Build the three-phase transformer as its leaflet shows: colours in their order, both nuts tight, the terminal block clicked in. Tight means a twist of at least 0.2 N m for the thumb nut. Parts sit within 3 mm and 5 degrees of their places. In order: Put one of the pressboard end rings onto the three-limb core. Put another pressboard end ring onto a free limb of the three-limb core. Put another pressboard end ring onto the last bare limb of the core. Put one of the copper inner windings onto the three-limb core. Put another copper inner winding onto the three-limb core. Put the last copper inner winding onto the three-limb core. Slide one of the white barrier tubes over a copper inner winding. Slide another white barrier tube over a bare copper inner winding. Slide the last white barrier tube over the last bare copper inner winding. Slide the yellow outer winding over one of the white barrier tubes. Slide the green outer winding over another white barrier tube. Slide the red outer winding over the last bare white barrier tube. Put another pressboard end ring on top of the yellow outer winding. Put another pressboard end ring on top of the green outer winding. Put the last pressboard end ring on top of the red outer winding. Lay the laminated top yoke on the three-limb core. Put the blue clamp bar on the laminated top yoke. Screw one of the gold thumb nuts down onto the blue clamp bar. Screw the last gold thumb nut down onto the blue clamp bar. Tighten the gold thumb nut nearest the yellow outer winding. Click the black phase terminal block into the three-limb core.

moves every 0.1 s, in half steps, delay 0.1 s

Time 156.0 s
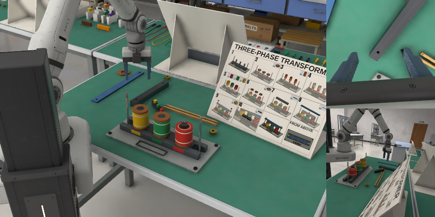C533 R471686604500600500599500512078e440563549

R456532629502468500500
R456532629502468502500
R456530629500468500500
R458530627500468500500
R458532625502468500500
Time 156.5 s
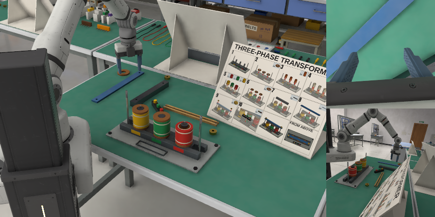C533 R459694636500600499592500539078e435580569

R463532611502470500500
R468530594502476500500
R479524565502484500500
R489520537502490500500
R497512516
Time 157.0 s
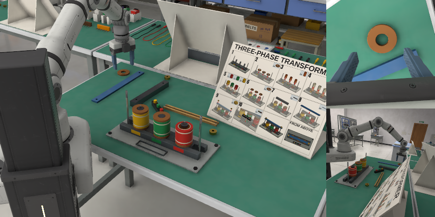C533 R451701660500600500582500558078e432598581

hold
R500500502
hold
hold
R500508500
R500516500
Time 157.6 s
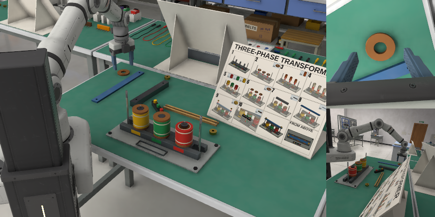C533 R451702661500600500581500559078e432599581

R500528500
R498534500
R498530500
R500520500
R500510500
